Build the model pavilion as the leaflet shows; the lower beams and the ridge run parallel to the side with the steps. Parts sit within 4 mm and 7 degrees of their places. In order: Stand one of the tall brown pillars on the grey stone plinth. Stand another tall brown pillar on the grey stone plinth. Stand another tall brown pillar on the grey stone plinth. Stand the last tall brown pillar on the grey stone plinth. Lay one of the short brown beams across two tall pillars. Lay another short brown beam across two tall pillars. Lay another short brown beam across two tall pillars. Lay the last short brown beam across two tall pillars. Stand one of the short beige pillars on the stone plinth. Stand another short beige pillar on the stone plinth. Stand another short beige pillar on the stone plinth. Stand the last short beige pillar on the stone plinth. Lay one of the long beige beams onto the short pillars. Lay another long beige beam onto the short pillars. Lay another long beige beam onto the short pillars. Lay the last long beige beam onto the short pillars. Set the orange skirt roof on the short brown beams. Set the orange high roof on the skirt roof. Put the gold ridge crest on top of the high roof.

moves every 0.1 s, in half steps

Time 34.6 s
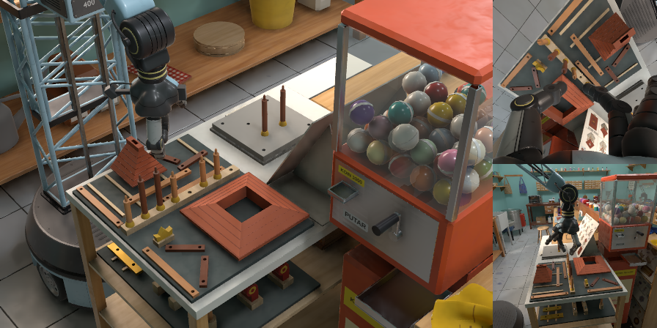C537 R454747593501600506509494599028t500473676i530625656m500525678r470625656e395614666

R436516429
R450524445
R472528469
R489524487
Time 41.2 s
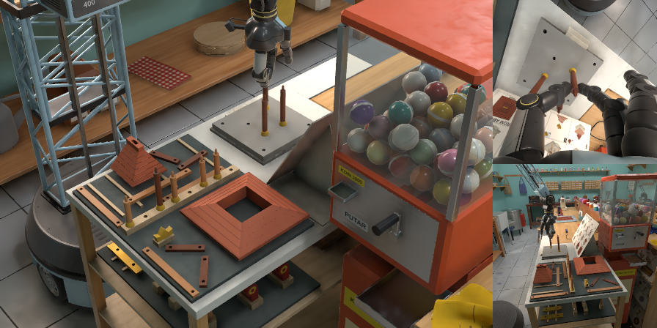C537 R516761682502600506534494594007t500483675i530596676m500513677r470596676e442603695

R498522500
R500514500
hold
hold
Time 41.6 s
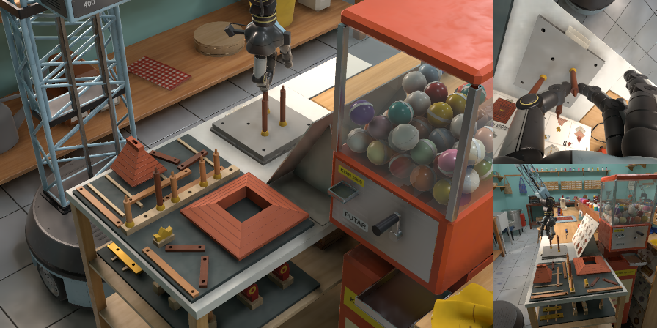C537 R516764682503600506534494594007t500483675i530596676m500513677r470596676e444604694

hold
hold
R500506500t500513495i500499500m500480491r500499500
R500512500t500504498m500493497
R500510500t500499500i500501500m500500501r500501500
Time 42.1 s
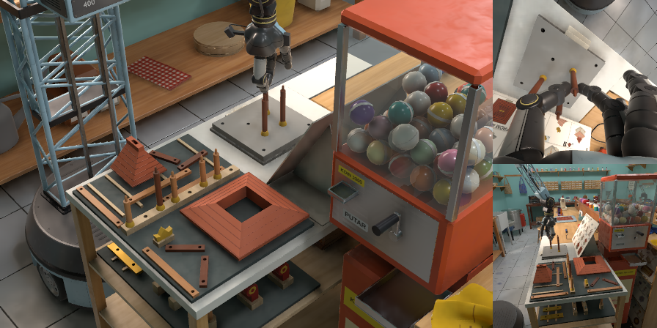C537 R516765682503600506534494594008t500482675i530594676m500513678r470594676e444605693

Ri500501500m500501500r500501500
Rt500499500
Rm500500499
Rt500497500m500502499
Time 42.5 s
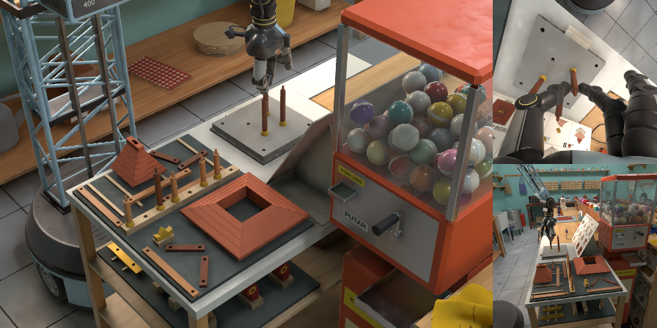C537 R516765682503600506534494594012t500480675i530596676m500515678r470596676e445605693

Rt500496500m500504500
Rm500503500
Ri500513493m500504500r500513493
R500496500i500520488m500503500r500517490
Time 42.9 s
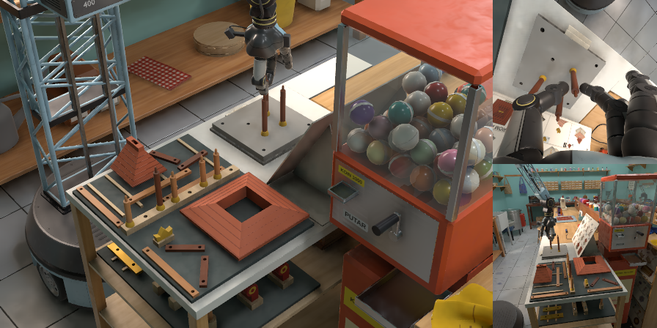C537 R516765682503600506534494594019t500477675i530599675m500519678r470598675e445605693

R498478500t500497500i500520487m500505500r500516490
R498454498i500514490r500514490
R488424485i500510492r500513490
R476410466t500498501i500507494r500510492
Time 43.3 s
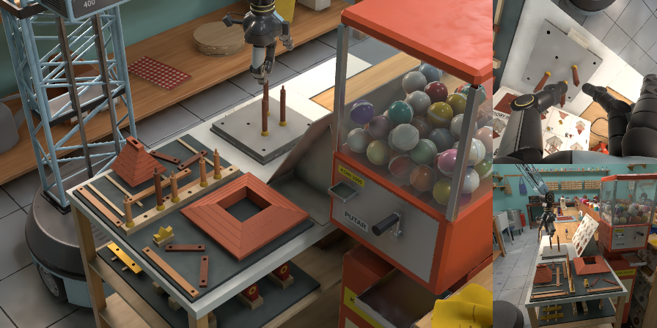C537 R515753680503600505534494594026t500474675i530621660m500524678r470621660e439600696

R455426435502496500500
R438454408502492502500m500501500
R428482391502492502500i500501499r500501499
R426496389500492500500
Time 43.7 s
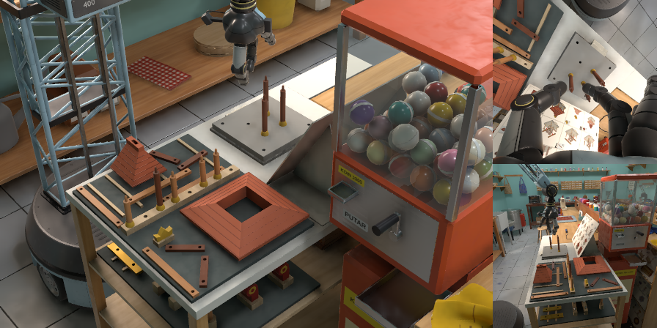C537 R504745664502600506530493595028t500473676i530624657m500524678r470624657e425596693

R422504392500490500500
R424506392500490502500
R424506392500490502500
R426506389498492500500
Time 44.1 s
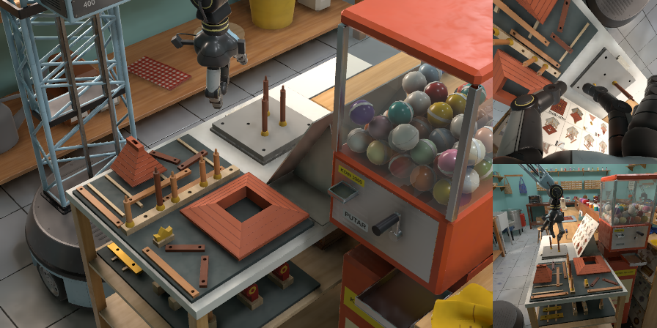C537 R485746638501600507521493597028t500473676i530624657m500525678r470624657e414600683

R424504392498492500500
R424504392498490500500
R426506391500490500500
R426506391500492500500
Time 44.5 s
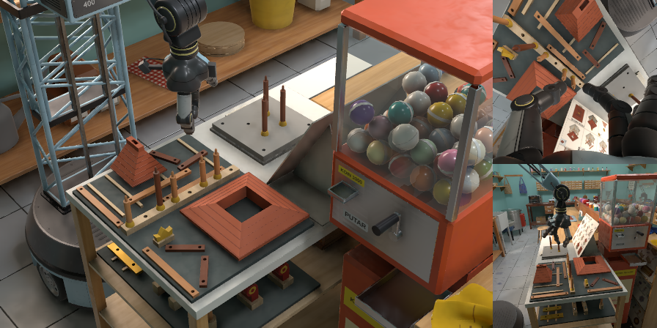C537 R469747614501600507514493599028t500473676i530624657m500525678r470624657e403606674

R426506393498492500500
R429508399498492500500
R438514412498494502500
R452524429
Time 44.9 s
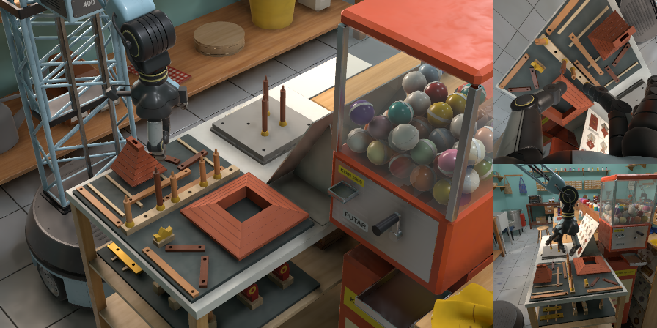C537 R456749596501600507510493599028t500473676i530624657m500525678r470624657e395615666

R473528457
R488526481498500500500
R495518494
hold
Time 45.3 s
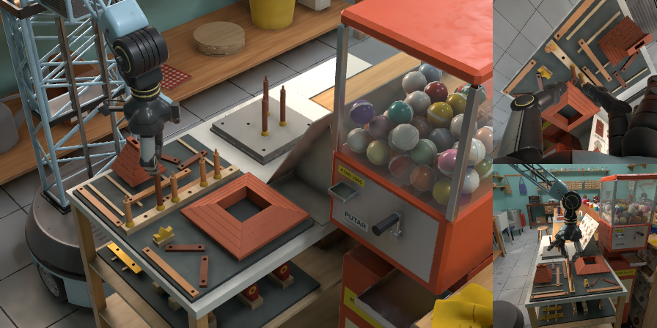C537 R452754589500600506509494599028t500473676i530624657m500525678r470624657e394620662

hold
R500500502
hold
hold
hold
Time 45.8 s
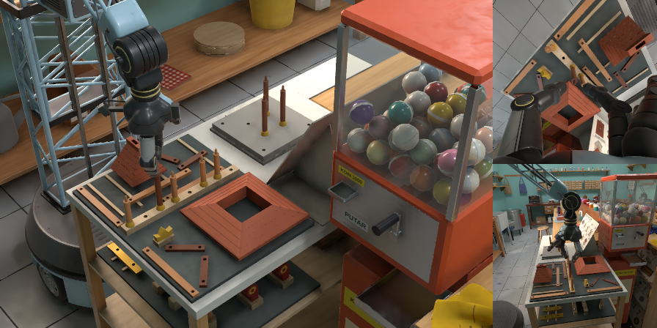C537 R452754589500600506509494599028t500473676i530624657m500525678r470624657e394620662

R502522500t500501499
R502544500t500505499i500498502m500495499r500498501
R500552500t500502500i500501500m500500501r500501500
R500540500t500502500i500500501m500498500r500501500
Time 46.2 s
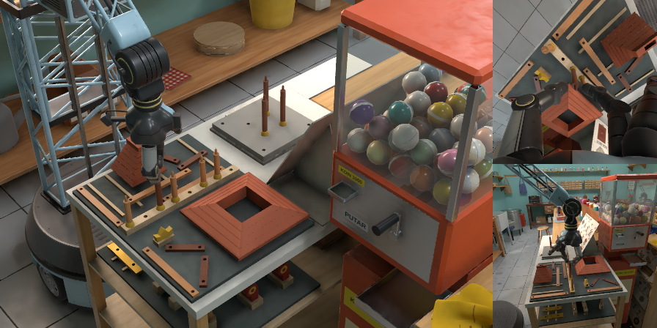C537 R452761589500600506509494599023t500476676i530624657m500522677r470623658e395624659

R500522502t500499500i500501499m500501500
Rt500499500
Ri500501499
Rr500502498
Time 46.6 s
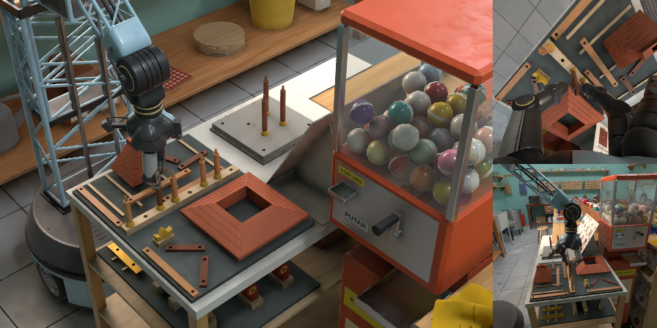C537 R452764589500600506509494599025t500475676i530625657m500523678r470623659e396625658

Rt500501500m500499500r500502498
R500500500t500505500m500496500
R500502500
Rt500505500m500496500
Rt500505500m500496500
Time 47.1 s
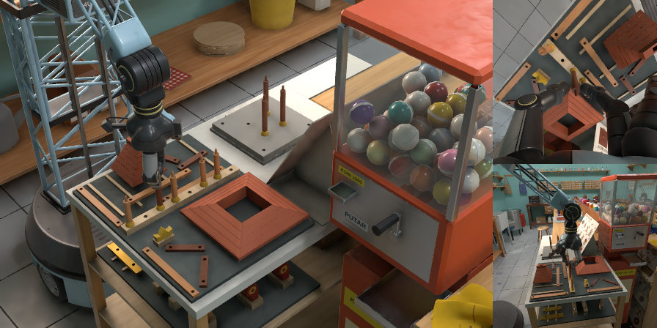C537 R452765589500600506509494599018t500479676i530625657m500520678r470622659e396626658

Rt500505500m500496500
Rt500505500m500496500
Rt500502500m500500501
R500498502t500505498i500497502m500491497r500501499
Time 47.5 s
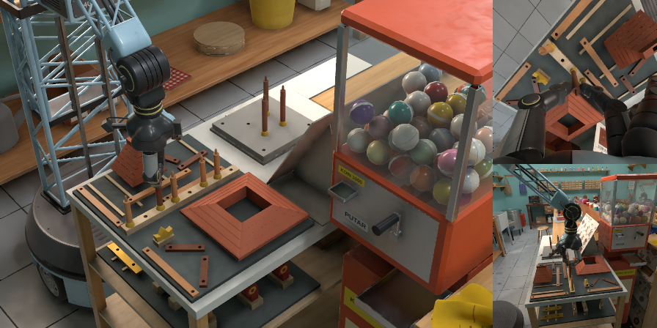C537 R452765589500600506509494599011t500483676i530625657m500518678r470622659e396626658

R500484502t500511495i500493506m500481492r500497502
R498468502t500515493i500493506m500475488r500493506
R495448513t500515493i500492506r500492506
R493436531t500516493i500492506m500475488r500494504
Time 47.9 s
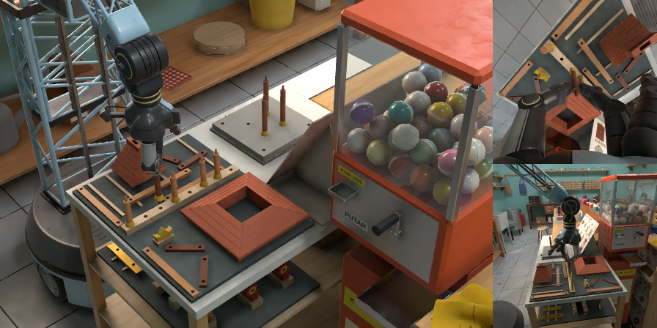C537 R452758590500600506509494599007t500485675i530617663m500515677r470614666e395621661

R491432563t500517493i500492506m500474488r500495503
R494440593t500517492i500492505m500473487r500493505
R518458607i500492505r500492505
R544478608i500492505r500494504
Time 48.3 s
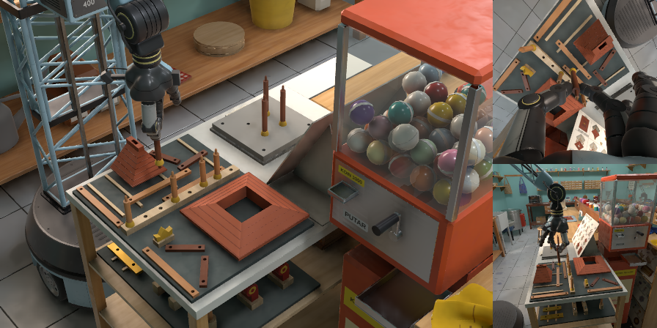C537 R453746610501600505509495599007t500485675i530606671m500515677r470605672e393606673

R562492606i500492505r500499500
R572496603i500492504r500499500
R575498598
R579502596r500496502
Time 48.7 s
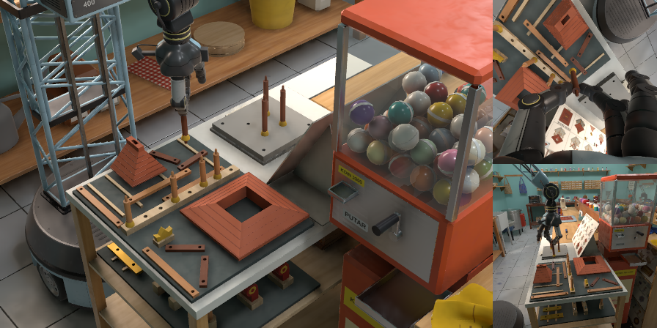C537 R469745632500600506509494599007t500485675i530597675m500515677r470603673e401599682

R581504594i500497501r500495502
R582504592
R582504592r500496502
R582506592r500496502
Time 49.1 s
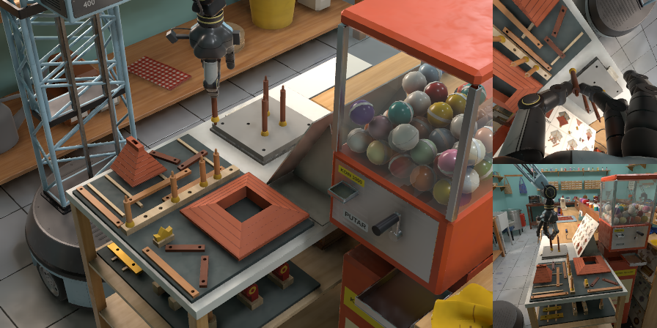C537 R486746652500600506509494599007t500485675i530595676m500515677r470597675e412596687

R580506588
R575510582
R564516569
R550524555
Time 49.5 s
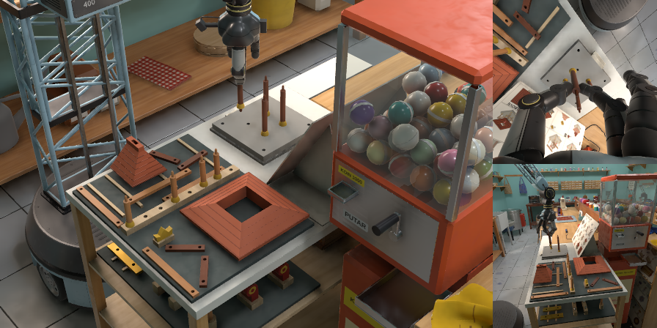C537 R501749669500600506509494599007t500485675i530595676m500515677r470595676e424597691

R530526533
R514524515
R502516504
R500508502
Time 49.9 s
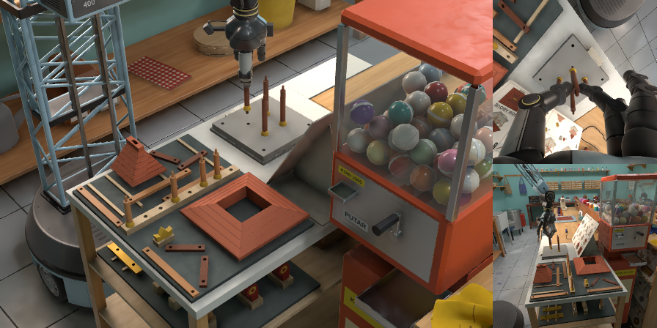C537 R504754672500600506509494599007t500485675i530595676m500515677r470595676e429599690

hold
hold
hold
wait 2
R500516500
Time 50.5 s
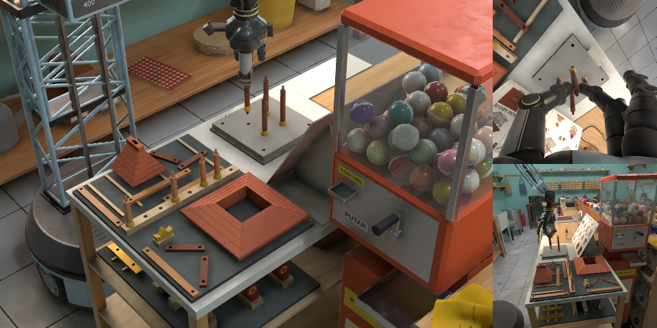C537 R504754672501600506509494599007t500485675i530595676m500515677r470595676e429599690

R500530500
R502536498
R500532498
R500528500
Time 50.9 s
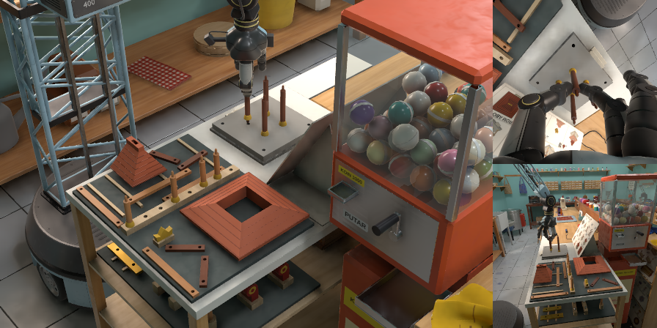C537 R504761672500600507509493599007t500485675i530595676m500515677r470595676e432603687

R500524502
R500512500
hold
hold
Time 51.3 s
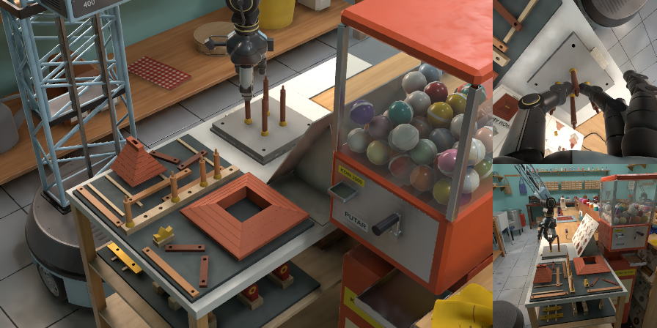C537 R504764672501600506509493599007t500485675i530595676m500515677r470595676e433605686

R500500500
R500502500t500513495m500479490
R500508500t500504498m500492497
R500512500t500499500m500500501
Rm500501500
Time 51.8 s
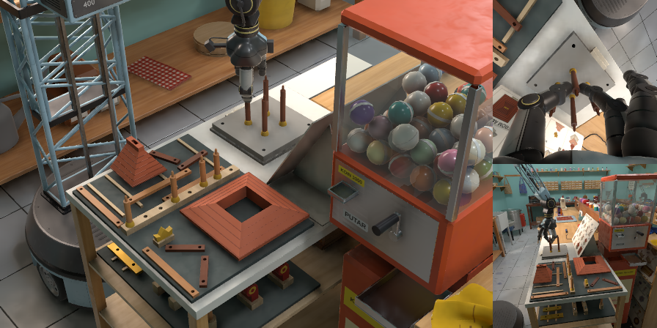C537 R504765672500600507509493599009t500484675i530595676m500516678r470595676e434605686

R500502500
Rt500499500m500500499
Rt500497499m500502499
Rt500495500m500504500
